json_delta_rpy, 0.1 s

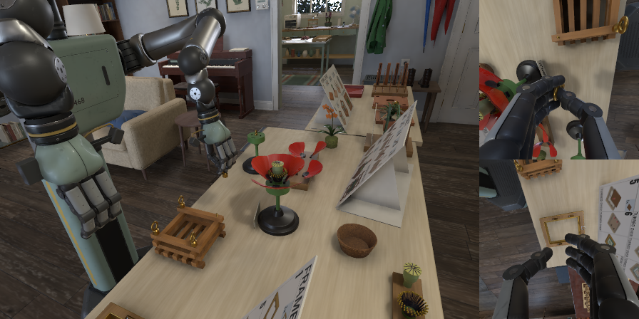R 526 -372 322, 0 0 -100, 99 -12 0, 20, tips 0 -20 145, 23 18 147, 0 18 146, -23 18 147. L 544 44 190, 20 -4 -98, -96 20 -20, 0, tips 0 2 144, 23 0 145, 0 -7 147, -23 -4 146. Base. Camera 919 -588 607, -39 79 -48, 91 41 -7

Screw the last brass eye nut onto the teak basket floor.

{"left": {"position": {"x": 2.7, "y": -22.3, "z": -8.7}, "rotation": {"roll": -0.1, "pitch": 0.0, "yaw": -0.8}, "thumb": {"thumb_x": 0.0, "thumb_y": -1.9, "thumb_z": -0.1}, "index": {"index_x": 0.0, "index_y": 1.3, "index_z": -0.2}, "ring": {"ring_x": 0.0, "ring_y": 0.9, "ring_z": -1.0}}}
